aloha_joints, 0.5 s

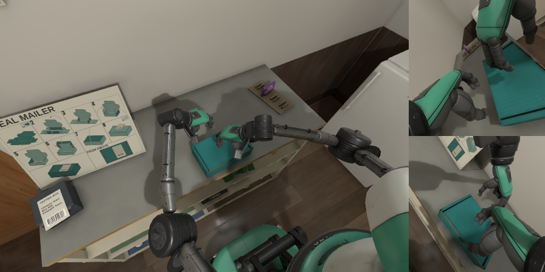R joints 64 25 -59 108 42 -90 42, 497 0 913, -9 -5 -99, 92 38 -10, 55, tips 15 14 124, 24 84 125, 6 83 125, -10 40 66, -21 39 59. L joints 69 18 -45 61 80 -74 -54, 630 48 898, 8 -8 -99, -19 98 -9, 56, tips 15 -9 124, 24 -79 125, 6 -81 126, -10 -40 66, -22 -39 60. Torso joints 232. Base. Camera 223 251 1578, 47 -25 -85, -46 -89 0
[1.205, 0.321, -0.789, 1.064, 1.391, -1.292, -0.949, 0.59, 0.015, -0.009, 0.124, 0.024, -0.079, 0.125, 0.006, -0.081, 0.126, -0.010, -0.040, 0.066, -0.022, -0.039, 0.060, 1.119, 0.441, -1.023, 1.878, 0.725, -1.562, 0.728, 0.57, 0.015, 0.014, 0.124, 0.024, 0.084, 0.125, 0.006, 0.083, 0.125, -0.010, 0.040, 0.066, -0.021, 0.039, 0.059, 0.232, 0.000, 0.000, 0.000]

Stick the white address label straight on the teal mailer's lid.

[1.115, 0.575, -0.782, 1.537, 1.162, -1.193, -0.359, 0.32, 0.015, -0.026, 0.123, 0.023, -0.065, 0.124, 0.006, -0.065, 0.124, -0.010, -0.040, 0.065, -0.021, -0.039, 0.059, 1.158, 0.532, -0.947, 1.795, 0.988, -1.473, 0.271, 0.55, 0.015, 0.013, 0.124, 0.023, 0.081, 0.125, 0.006, 0.081, 0.125, -0.010, 0.040, 0.066, -0.021, 0.039, 0.059, 0.232, 0.000, 0.000, 0.000]
